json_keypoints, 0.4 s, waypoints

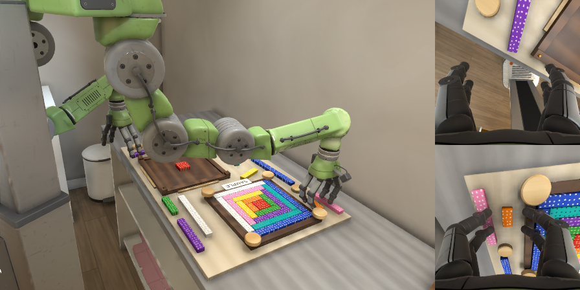R 494 -534 44, 0 0 -100, -85 52 0, 51, tips 18 -34 147, 18 33 146, -18 33 146, -18 -34 147. L 348 173 73, 0 0 -100, 0 -100 0, 126, tips 18 74 147, 18 -74 147, -18 -74 147, -18 74 147. Base. Camera -375 -681 594, 78 47 -42, 53 -84 5
{"right": {"points": [493.5, -534.1, 164.3, 524.0, -552.5, 44.3, 463.2, -515.5, 44.3], "thumb": [18.4, -33.8, 146.7], "index": [18.4, 33.3, 146.0], "middle": [-18.4, 33.4, 146.2], "ring": [-18.4, -33.8, 146.7]}, "left": {"points": [347.6, 173.0, 193.1, 347.5, 100.0, 73.1, 347.5, 246.1, 73.1], "thumb": [18.4, 74.0, 146.6], "index": [18.4, -74.1, 146.5], "middle": [-18.4, -74.1, 146.5], "ring": [-18.4, 74.1, 146.5]}, "base": [0.0, 0.0, 0.000]}

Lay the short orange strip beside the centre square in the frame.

{"right": {"points": [493.3, -532.8, 156.3, 518.4, -548.2, 36.3, 468.7, -517.9, 36.2], "thumb": [18.4, -24.8, 146.7], "index": [18.4, 25.3, 147.0], "middle": [-18.4, 25.4, 147.2], "ring": [-18.4, -24.8, 146.7]}, "left": {"points": [347.5, 173.6, 193.0, 347.5, 100.5, 73.0, 347.4, 246.6, 72.9]}, "base": [0.1, -0.1, 0.001]}
